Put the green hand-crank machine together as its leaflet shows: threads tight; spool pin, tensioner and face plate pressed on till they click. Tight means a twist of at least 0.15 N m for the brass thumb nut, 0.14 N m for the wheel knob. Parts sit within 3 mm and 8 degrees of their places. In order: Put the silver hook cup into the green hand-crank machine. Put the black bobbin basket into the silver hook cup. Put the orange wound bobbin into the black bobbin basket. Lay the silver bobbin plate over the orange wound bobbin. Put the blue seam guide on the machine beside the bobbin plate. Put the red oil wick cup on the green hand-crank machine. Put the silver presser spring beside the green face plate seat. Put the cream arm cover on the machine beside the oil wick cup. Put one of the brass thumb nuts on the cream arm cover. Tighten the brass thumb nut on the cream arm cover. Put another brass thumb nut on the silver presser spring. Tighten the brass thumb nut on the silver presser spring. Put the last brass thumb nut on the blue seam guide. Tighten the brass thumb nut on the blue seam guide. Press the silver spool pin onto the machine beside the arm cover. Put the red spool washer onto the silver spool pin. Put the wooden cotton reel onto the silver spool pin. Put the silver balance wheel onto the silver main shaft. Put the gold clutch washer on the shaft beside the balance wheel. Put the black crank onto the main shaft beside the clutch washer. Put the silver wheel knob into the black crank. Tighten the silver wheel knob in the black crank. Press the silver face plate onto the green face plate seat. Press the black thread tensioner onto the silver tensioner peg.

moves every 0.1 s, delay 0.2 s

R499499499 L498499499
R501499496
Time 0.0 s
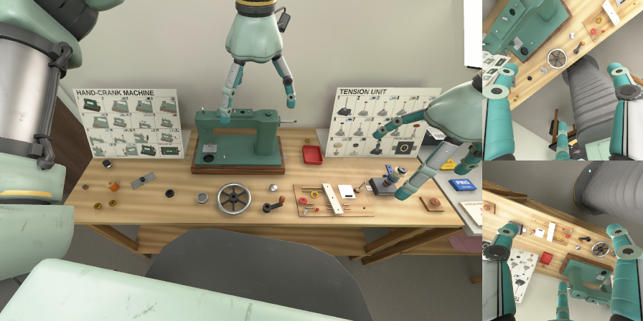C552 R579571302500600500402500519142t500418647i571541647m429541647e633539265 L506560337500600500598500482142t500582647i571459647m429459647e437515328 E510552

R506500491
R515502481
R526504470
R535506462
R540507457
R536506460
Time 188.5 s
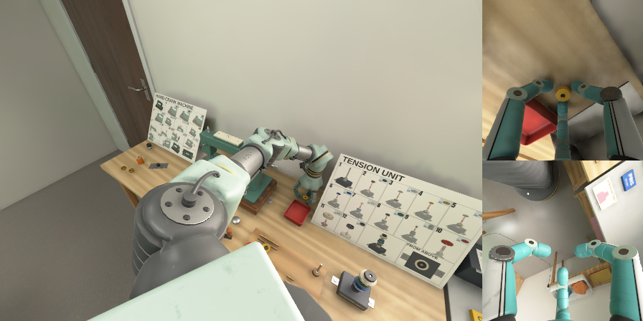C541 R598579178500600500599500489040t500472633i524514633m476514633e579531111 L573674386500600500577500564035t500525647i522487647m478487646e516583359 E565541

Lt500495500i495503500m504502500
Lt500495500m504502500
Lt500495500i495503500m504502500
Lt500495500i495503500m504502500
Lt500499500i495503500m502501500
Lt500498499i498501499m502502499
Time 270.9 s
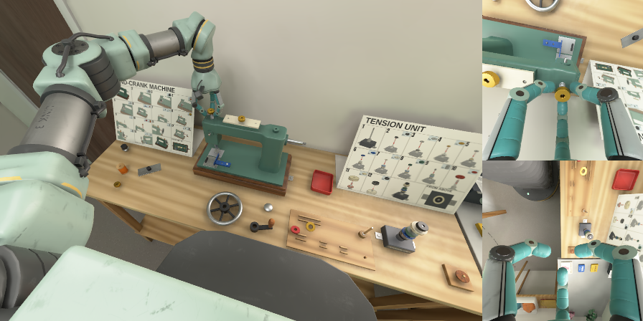C551 R602575272500600500574500568040t500472633i524514633m476514633e639528213 L474604392501600500412500453026t500520647i519489647m481489647e427544338 E516551

L499499499500508500500t500498499i498501499m501500500
L499499499501540500500t500493497i492504496m506504497
L499499499501560500500t500488494i486507492m512507493
L499499499501571500500t500485493i483510490m517509490
L499498499500575500500t500486493m516508491
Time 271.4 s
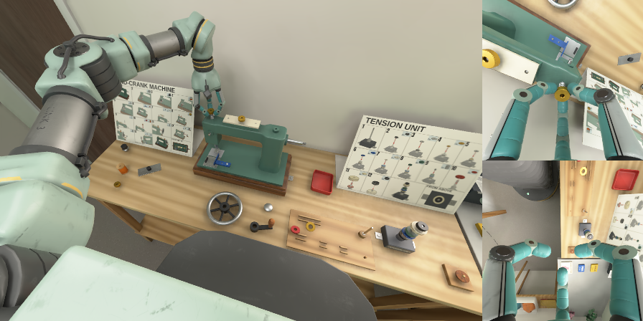C551 R602575272500600500574500568040t500472633i524514633m476514633e639528214 L474604392501600500417500443020t500517647i516490647m484491647e427545339 E516551

L499498499500577500500i485511491
L500498499500578500500
L500498498501578499500
L500498498501578499500
L499498498501578499500
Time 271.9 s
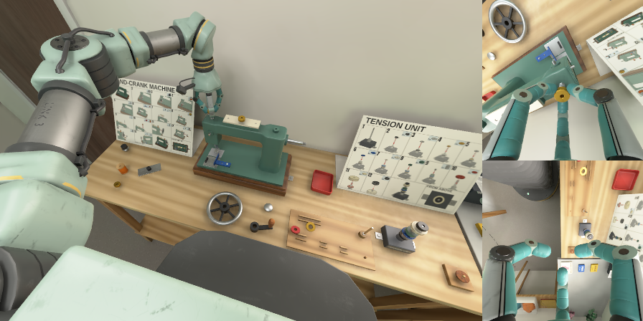C551 R602575272500600500574500568040t500472633i524514633m476514633e639528213 L474604392500600499408500540018t500516646i515490646m484491646e427542338 E516551

L499498498501578500500
L499498498501578500500
L499498498501577500500
L499498498501577500500
L499498498501577500500
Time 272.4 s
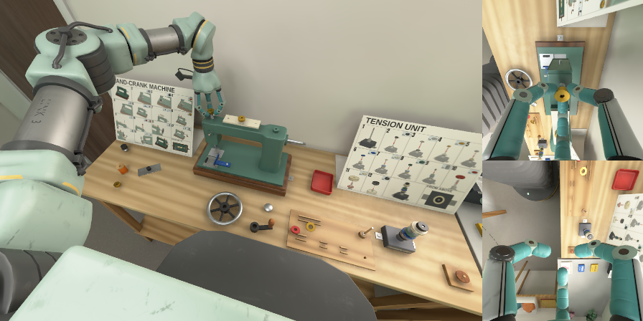C551 R602575272500600500574500568040t500472633i524514633m476514633e639528213 L474604392501600500488500599018t500516646i515491646m484492646e427539338 E516551

L499498498501578500500
L499498498500578500500i485512491m516507492
L498498498500578500500
L498498499500578500500
L498498499501578500500
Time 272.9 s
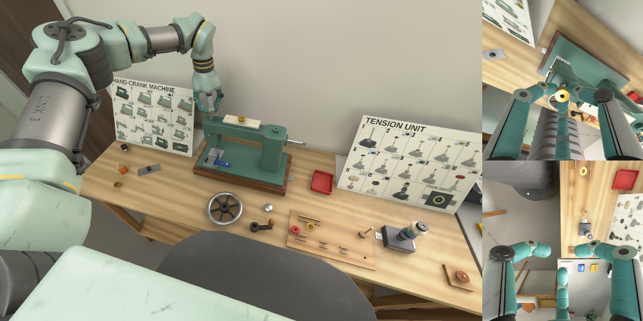C551 R602575272500600500574500568040t500472633i524514633m476514633e639528213 L474604392501600500580499561018t500517646i515491646m485491646e427537338 E516551

L498498499501578500500
L498498499501578500500
L498498499501578499500
L498498499500578499500
L498498499501576500500
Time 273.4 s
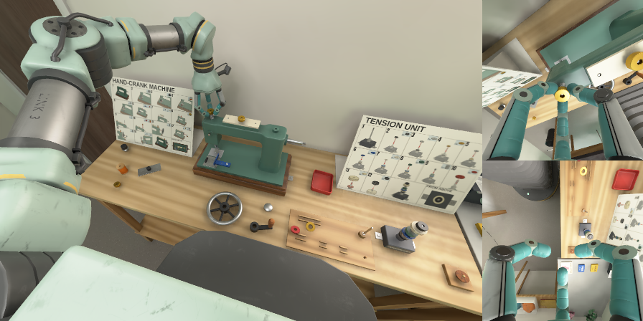C551 R602575272500600500574500568040t500472633i524514633m476514633e639528213 L474604392501600500592499462018t500517647i516492646m485491646e428536338 E516551

L499498499501569500500
L499498499501558500500
L499498499500539500500
hold
L499498499500509500500
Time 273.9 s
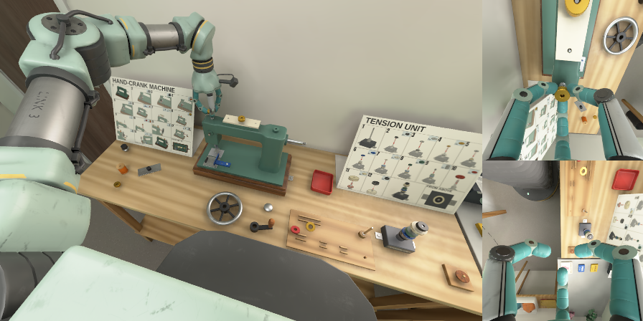C551 R602575272500600500574500568040t500472633i524514633m476514633e639528213 L474604392501600500524500403018t500517647i516492646m485491646e428535337 E516551

hold
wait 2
Lt500490495i488508493m512506494
L499498499500497500500t500497498i496503498m504502498
L499498499500485500500t500501500i501500500m499500500
L499498499500469500500t500502500i502499500m498499500
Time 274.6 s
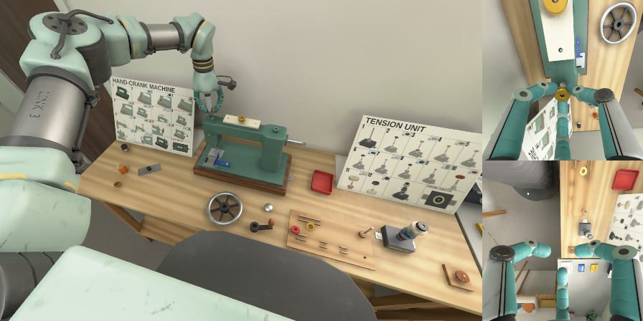C551 R602575272500600500574500568040t500472633i524514633m476514633e639528213 L474604392501600500512500401019t500517647i516492646m485491646e429534337 E516551

L499498499500451500500t500502500i502498500m497498500
L499498498500437500500t500503500i503497500m497498500
L499499498499429500500i502498500
L499499498499425500500t500502500
L499499498499423500500
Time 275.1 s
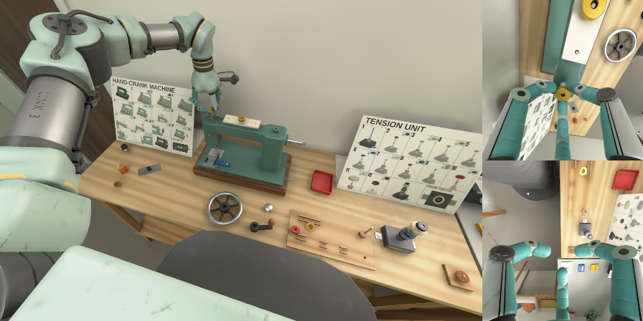C551 R602575272500600500574500568040t500472633i524514633m476514633e639528213 L474604392501600500552500415026t500521647i519490647m482489646e429535338 E516551

L499499499500422500500m499500500
L499499499500422500500
L499499499500422500500
L499499498500423500500i500499500
L498499498500423500500
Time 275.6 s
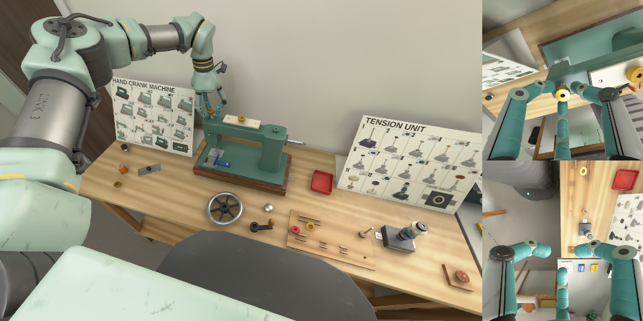C551 R602575272500600500574500568040t500472633i524514633m476514633e639528213 L474604392501600500600499500030t500523647i520489647m480489646e428536338 E516551

L499499498500423500500
L499499499499422500500
L499499499499422500500
L499499499499422500500
L499498499500422500500
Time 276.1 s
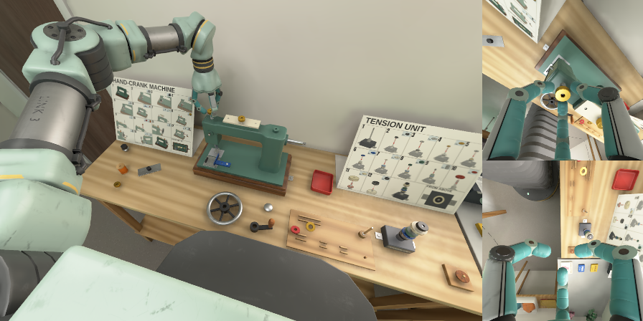C551 R602575272500600500574500568040t500472633i524514633m476514633e639528213 L474604392501600500551499586030t500523647i520488647m480489646e427538338 E516551

L499499499500422500500
L499499498500423500500
L499499499499423500500
L499499499499423500500
L499499499499422500500
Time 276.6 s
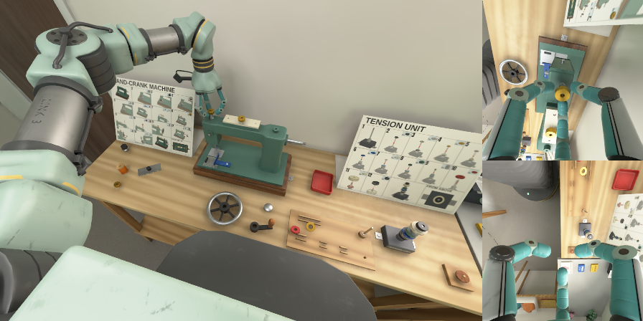C551 R602575272500600500574500568040t500472633i524514633m476514633e639528213 L474604392500600500451500587030t500523647i520488647m480489646e427540338 E516551

L499499498500422500500
L499499498500422500500
L499498498500423500500
L499499499499424500500t500495500i496503500m503502500
L499499499499431500500t500494500m504502500
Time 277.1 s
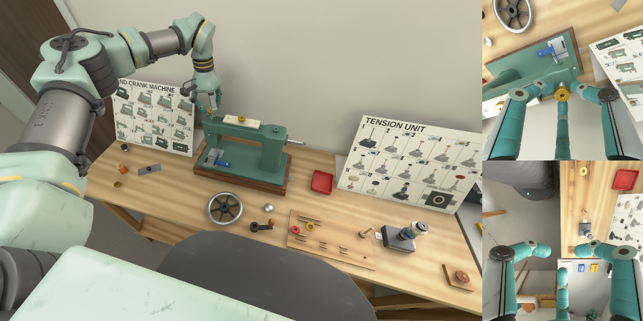C551 R602575272500600500574500568040t500472633i524514633m476514633e639528213 L474604392500600500400500502030t500523647i520488647m480489646e427542338 E516551

L499499499499444500500t500494500i496503500m504502500
L499499499500475500500t500494500i495503500m504502500
L500499499500508500500t500499499i499500499m504502500
L499499499501540500500t500495497i494502497m504502498
L500499499501560500500t500490495i488506494m510506495
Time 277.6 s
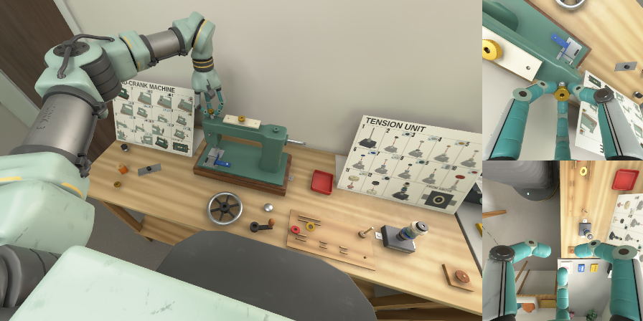C551 R602575272500600500574500568040t500472633i524514633m476514633e639528213 L474604392501600499432500427021t500518648i517491647m483490647e427545339 E516551

L499499499501571500500t500485493i483510491m516508491
L499498499501575500500t500489495i489508494m512505494
L499498499500577500500t500489495i488509493m513506493
L500498499500578500500t500488494i486510492m515507492
L500498499500578500500t500486494i485511491m516508491
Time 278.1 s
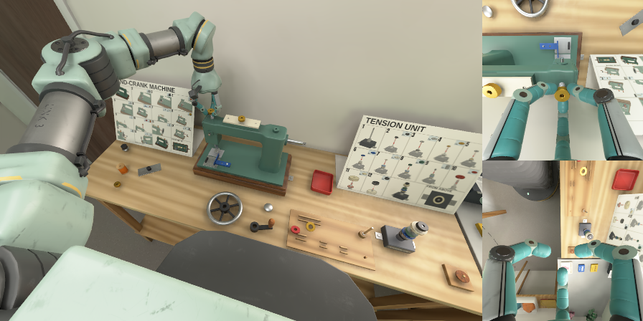C551 R602575272500600500574500568040t500472633i524514633m476514633e639528214 L474604392500600500401500489019t500517647i515490646m484492646e427543338 E516551

L499498498501578499500
L499498498501578499500m516507491
L499498498501578499500
L499498498501578500500
L499498498501577500500
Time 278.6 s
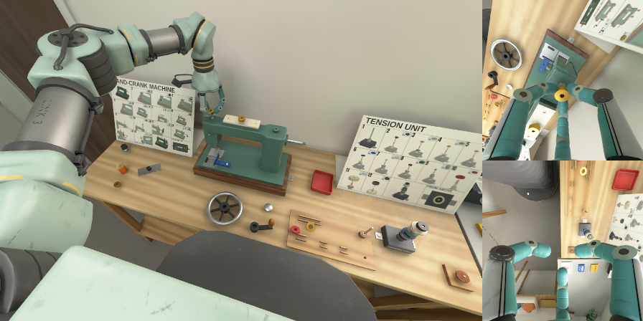C551 R602575272500600500574500568040t500472633i524514633m476514633e639528213 L474604392501600500440500580018t500516647i515491646m484492646e427540338 E516551

L499498498501577500500
L499498498500577500500
L499498498501578500500
L498498498501578500500
L498498498501578500500
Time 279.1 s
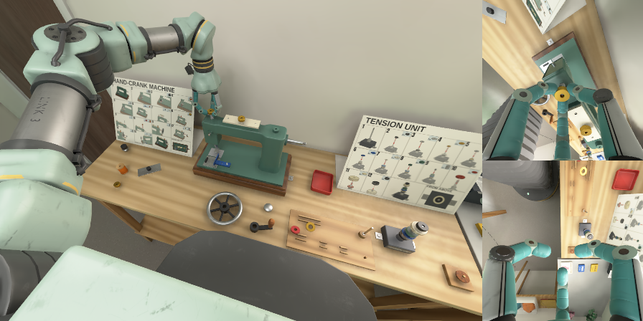C551 R602575272500600500574500568040t500472633i524514633m476514633e639528213 L474604392501600500539499592018t500516647i515491646m485491646e427538338 E516551

L498498498501578500500i485512491
L498498499500578500500
L498498499500578500500
L498498499501578500500
L498498499501578500500
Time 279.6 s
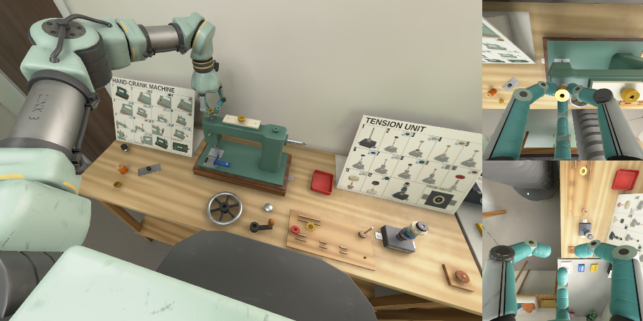C551 R602575272500600500574500568040t500472633i524514633m476514633e639528213 L474604391501600500599499513018t500517647i516492646m485491646e428536337 E516551

L498498499501578500500
L499498499501576500500
L499498499500569500500
L499498499500558500500
L499498499500539500500
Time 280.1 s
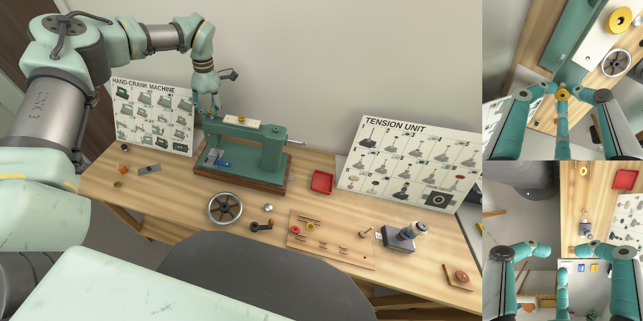C551 R602575272500600500574500568040t500472633i524514633m476514633e639528213 L474604392501600500561499421018t500517647i516492646m485491646e428535337 E516551

hold
hold
hold
hold
hold
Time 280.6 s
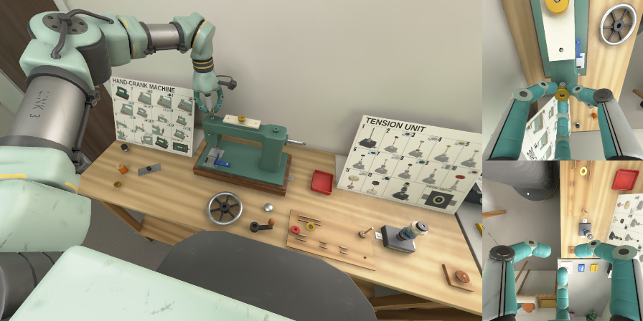C551 R602575272500600500574500568040t500472633i524514633m476514633e639528213 L474604392501600500513499401018t500517647i516492646m485491646e429534337 E516551

Lt500489495i488508494m512506494
L499498499500497500500t500496498i496503498m504502498
L499498499500485500500t500501500i501500500m499500500
L499498499500470500500t500502500i502499500m498499500
L499498499500452500500t500503500i502498500m497498500
L499499499500438500500t500503500i503498500m497498500
L499499498500429500500t500505499i502498500m496498500
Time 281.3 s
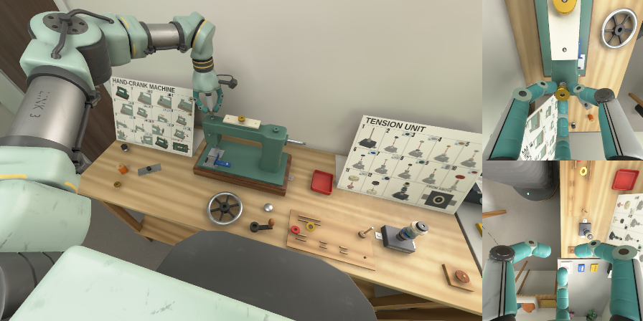C551 R602575272500600500574500568040t500472633i524514633m476514633e639528213 L474604392501600500525499403023t500519648i518491647m483490646e429534338 E516551

L499499498500425500500t500503499m498499500
L499499498499423500500
L499499499499422500500i500499500
L498499499499422500500
L499499499500422500500
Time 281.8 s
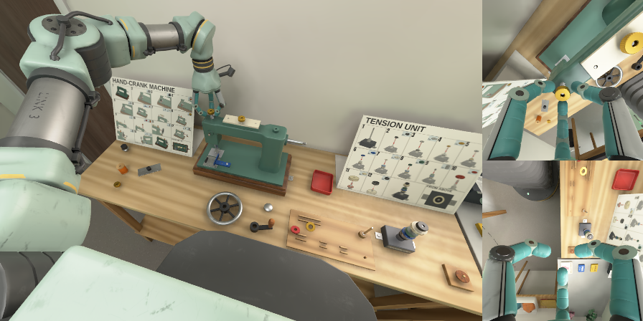C551 R602575272500600500574500568040t500472633i524514633m476514633e639528213 L474604392501600500591499459031t500524647i520489647m480488646e428535338 E516551

L499499498500422500500
L499499498500423500500
L498499499500423500500
L499499499500423500500
L499499499499422500500
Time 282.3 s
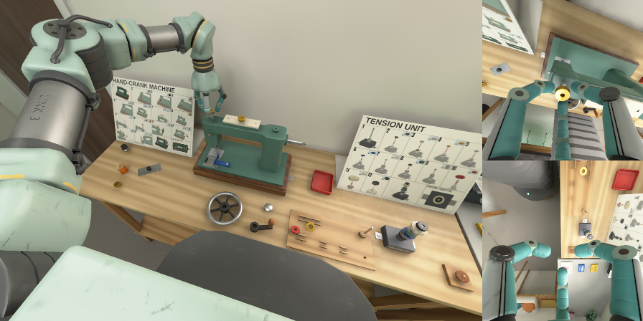C551 R602575272500600500574500568040t500472633i524514633m476514633e639528213 L474604392501600500581499559031t500524646i520488647m480488646e428537338 E516551

L499499499499422500500
L499498499499422500500
L499499499500422500500
L499499498500422500500
L499499498499422500500
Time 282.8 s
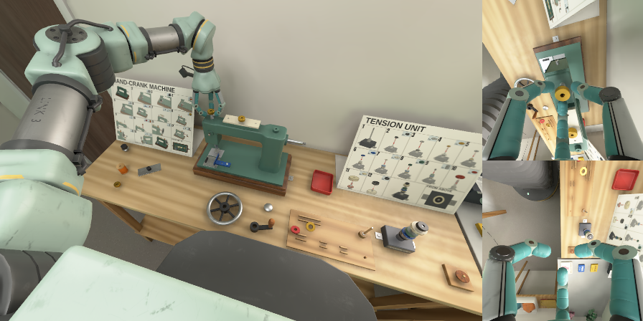C551 R602575272500600500574500568040t500472633i524514633m476514633e639528213 L474604392501600500491500600031t500524646i520488647m480488646e428539338 E516551

L499499498499423500500
L499498499499423500500
L499499499499423500500
L499499499500422500500
L499499499500422500500
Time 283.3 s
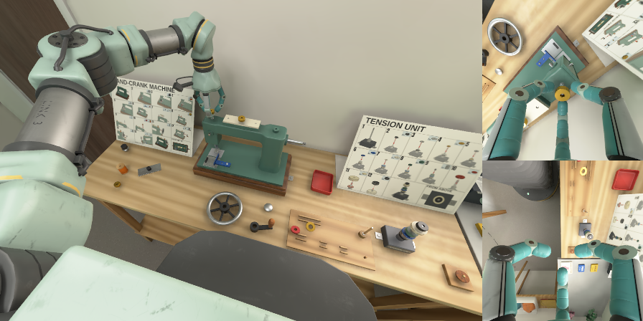C551 R602575272500600500574500568040t500472633i524514633m476514633e639528213 L474604392500600500409501542031t500524646i520488647m480488646e427541338 E516551

L499499498500424500500t500496500i496502500m503502500
L499499498499431500500t500495500i495503500m504502500
L499499498499445500500t500495500i495503500
L499498499500475500500t500495500i495503499m504502500
L499499499500508500500t500495500i499500499m504502500
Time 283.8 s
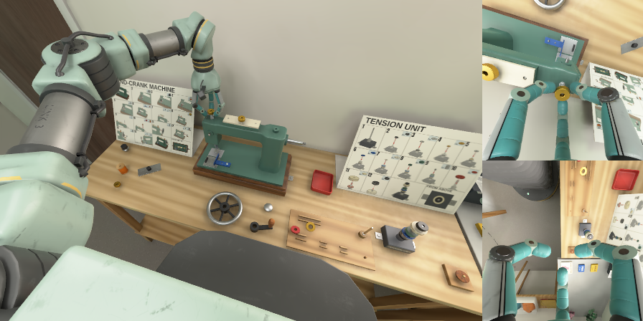C551 R602575272500600500574500568040t500472633i524514633m476514633e639528213 L474604392501600500417500445025t500521647i518490647m482489646e427544338 E516551

L499499499501540500500t500497498i494502497m504503498
L499499499501560500500t500493496i488506494m509506495
L499499499501571500500t500492495i486508493m511506493
L499498499500575500500t500492496i487509493m512505494
L499498499500577500500t500490495i486509492m513505493
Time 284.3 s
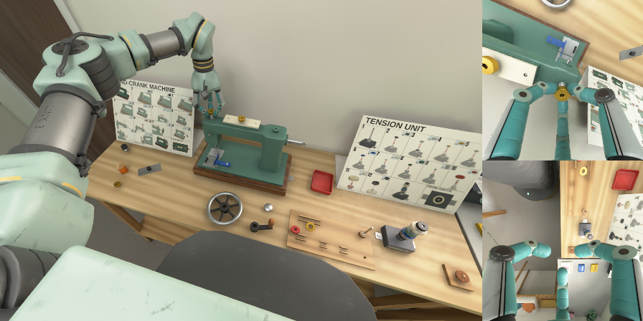C551 R602575272500600500574500568040t500472633i524514633m476514633e639528214 L474604392500600500413500451020t500517646i515490647m484491646e427543338 E516551

L499498499500577500500t500489495i485510491m515506492
L499498499501578499500i484511491m516507492
L499498499501578499500
L499498499501578499500
L499498499501578500500
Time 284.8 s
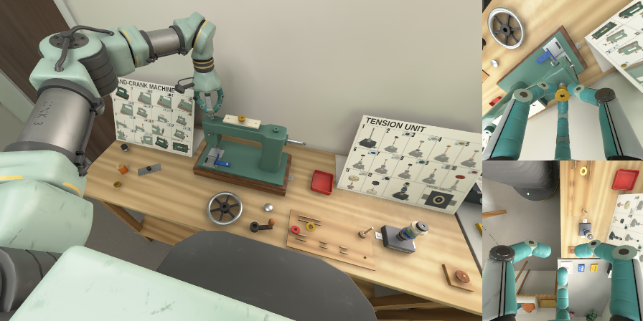C551 R602575272500600500574500568040t500472633i524514633m476514633e639528213 L474604392500600500413500549019t500517646i515491646m484492646e427541338 E516551

L499498499501578500500
L499498499501578500500
L499498498501578500500
L499498498501577500500
L499497498501577500500i485511491m516506492
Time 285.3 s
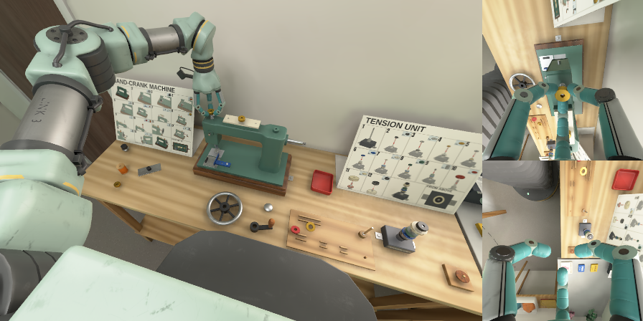C551 R602575272500600500574500568040t500472633i524514633m476514633e639528213 L474604392501600500499500600019t500517646i515491646m484492646e428538338 E516551

L499497498500577500500
L499498499500578500500
L499498499501578500500
L499498498501578499500
L499497498501578499500
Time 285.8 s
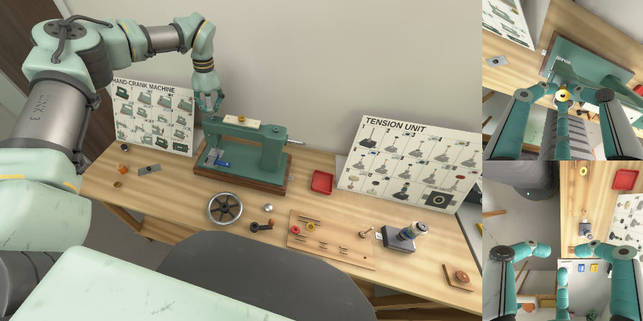C551 R602575272500600500574500568040t500472633i524514633m476514633e639528213 L474604391500600500585500552019t500517646i515492646m484491646e428536337 E516551

L499497499500578500500
L499497499500578500500
L499497499501578500500
L499497498501576500500t500492496i489507494m511503495
L499498498501569500500
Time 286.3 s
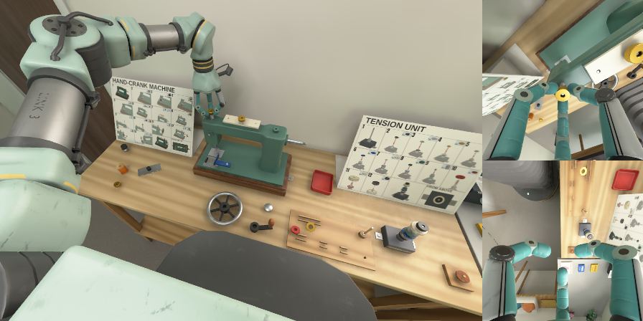C551 R602575272500600500574500568040t500472633i524514633m476514633e639528213 L474604392501600500588499452019t500518646i515492646m485492646e428535337 E516551

L498498498500558500500i490509495m512502495
L498498499500540500500t500491496i490510494m514501494
Lt500490495i489512492m516501493
Lt500489495i488514491m517502492
Lt500488495i487515491m518502492
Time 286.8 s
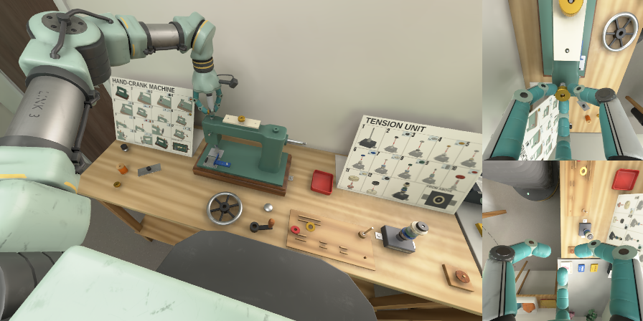C551 R602575272500600500574500568040t500472633i524514633m476514633e639528213 L474604391501600500520500402019t500518646i514490647m483493646e429534337 E516551

Lt500488494i488515491
hold
Lt500491496i490510494m514501494
Lt500497499i497504498m505500498
Lt500501500i501500500m499500500
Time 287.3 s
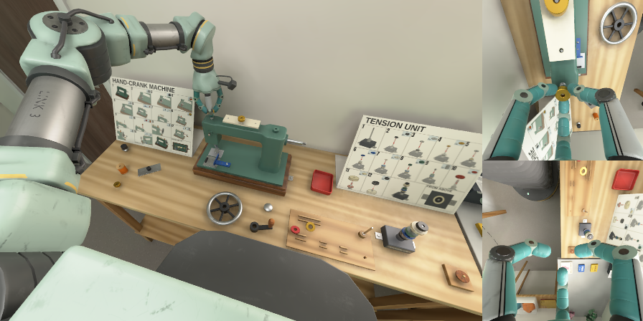C551 R602575272500600500574500568040t500472633i524514633m476514633e639528213 L474604392501600500512500401019t500518646i514490646m483493646e429534337 E516551

Lt500502500i502499500m498499500
Lt500503500i503499500m498498500
L499499498t500503500i503498500m497497500
Lt500506500i506498500m496496501
Lt500504500
Lm498497500
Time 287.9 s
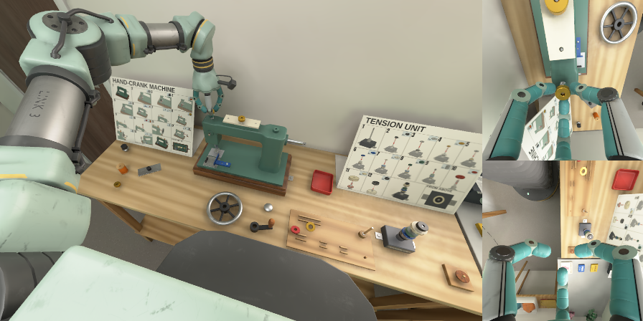C551 R602575272500600500574500568040t500472633i524514633m476514633e639528213 L474604392501600500512500401026t500522647i517488647m481491646e429534337 E516551

Li502500500m499498500
L499498499
L499496499
L499493499500499500500t500502500i502499500m498499500
L499485498500497500500
L499478498500496500500
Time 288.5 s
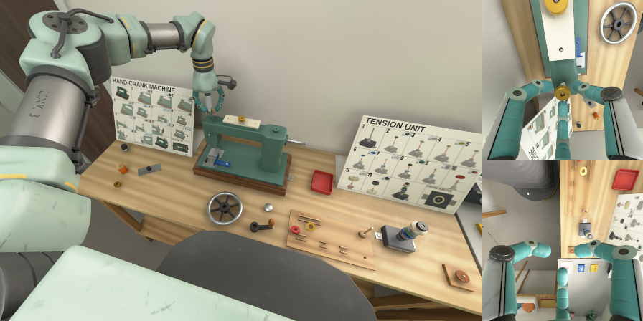C551 R602575272500600500574500568040t500472633i524514633m476514633e639528213 L474604392501600500512500401035t500526647i522487647m478487646e429534337 E516551

L499475498500495500500
L499477498500495500500
L499484499
hold
hold
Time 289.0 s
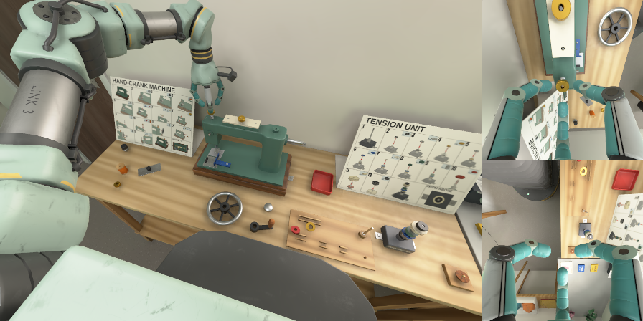C551 R602575272500600500574500568040t500472633i524514633m476514633e639528213 L474597392501600500517500401039t500528647i524486647m476486647e429530337 E516551

hold
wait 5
L498499498
hold
hold
hold
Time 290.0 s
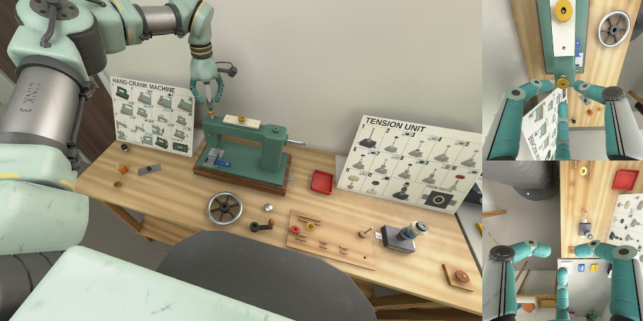C551 R602575272500600500574500568040t500472633i524514633m476514633e639528213 L474595392501600500519500402039t500528647i524486647m476486647e430529336 E516551

L496498497500497500500i499501500
L492497496500494499500t500496499i494504498m505503498
L485494493500488499500t500498500i498501500m502501500
L478492491500482499500t500495499i494503498m506503499
L472490489500478499500t500501501i501500501m499499501
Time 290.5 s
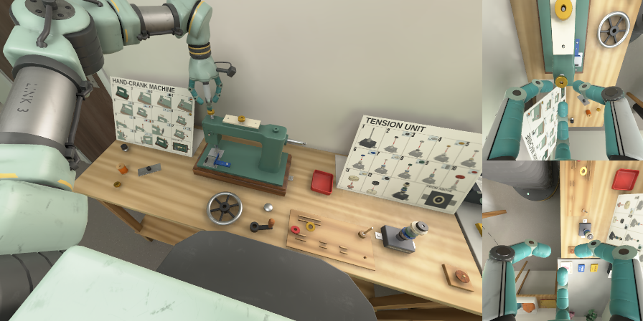C551 R602575272500600500574500568040t500472633i524514633m476514633e639528213 L473595391501600500522500402034t500526646i521488646m478488646e428529336 E516551

L469490488500475499500t500501501i502499501m499499501
L467491488500474499500
L467492488499473499500
L466494489499473499500
L466496489499473499500
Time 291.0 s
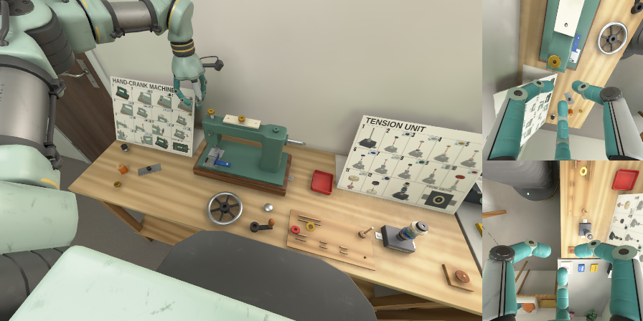C551 R602575272500600500574500568040t500472633i524514633m476514633e639528213 L462592388502600501550499414034t500526647i522487647m478487647e418527333 E516551

L466497489499473499500
L466498489499473499500
L466500490499473499500
L466501490499473499500
L466503491499473499500
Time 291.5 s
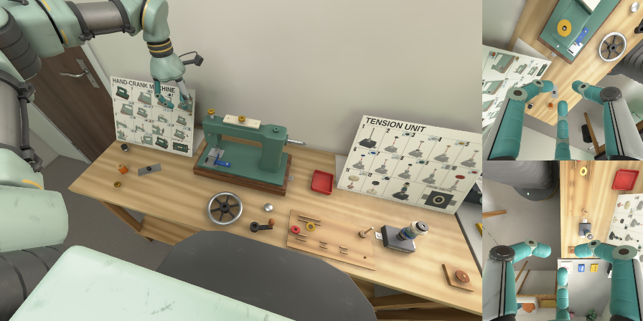C551 R602575272500600500574500568040t500472633i524514633m476514633e639528214 L449591384504600500578497438035t500526647i522487647m478487647e406527328 E516551

L466504491499473499500
L467505491499473499500
L467507491499473499500
L467508491499473499500
L467509491499473499500
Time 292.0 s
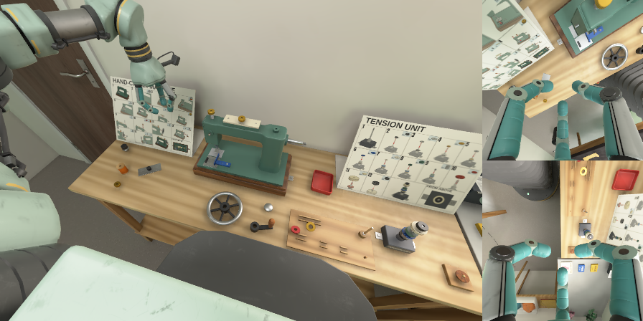C551 R602575272500600500574500568040t500472633i524514633m476514633e639528214 L437592381505600501595495470035t500526647i522487647m478487647e396530322 E516551

L467510491499473499500
L468511491499474499500
L469513491499474499500
L469513492498474499500
L470514492498473499500
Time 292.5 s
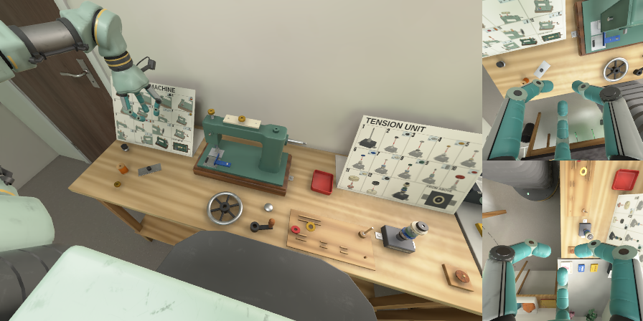C551 R602575272500600500574500568040t500472633i524514633m476514633e640528214 L424597379506600501600493506035t500526647i522487647m478487647e387534316 E516551

L470514492498473499500
L471516491498473499500
L471517491498473499500
L471518491498473499500
L472518492499473499500
